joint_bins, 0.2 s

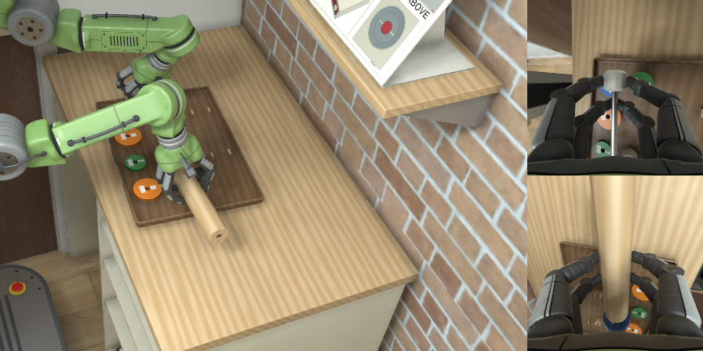R joints 8 -23 55 78 140 117 -50, 500 -264 103, 26 -5 -96, -96 -5 -26, 38, tips 18 -26 146, 18 27 146, -18 27 146, -18 -26 146. L joints -23 18 37 38 93 161 -56, 489 90 83, -29 38 -88, 95 2 -30, 26, tips 19 21 146, 18 -22 146, -18 -4 144, -18 2 145. Torso joints 823. Base. Camera 55 -1283 1272, 37 60 -71, 90 -41 12

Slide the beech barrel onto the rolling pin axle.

127 128 128 128 128 128 128 46 128 128 128 128 128 128 128 128 128 128 128 128 128 128 128 128 128 128 128 24 128 128 128 128 128 128 128 128 128 128 128 128 128 128 128 128
